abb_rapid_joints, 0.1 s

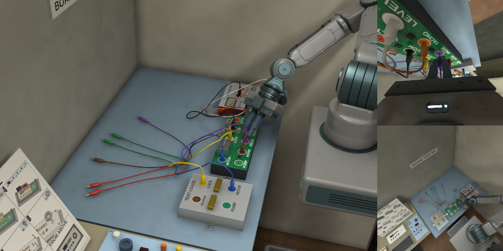R joints 101 75 59 138 -66 25 -52, 351 -100 75, 33 56 -76, -86 51 0, 11. Torso joints 606. Base. Camera 215 1172 1008, 21 -78 -58, -96 -26 1
MoveAbsJ [100.9,75.0,58.9,138.1,-66.1,24.6,-52.4], vmax, fine, tool0;
g_MoveTo 10.8;
Set_torso [606.4];
Set_base [0.0,0.0,0.0];

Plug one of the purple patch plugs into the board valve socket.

MoveAbsJ [100.9,75.0,58.9,138.1,-66.1,24.6,-52.3], vmax, fine, tool0;
g_MoveTo 0.3;
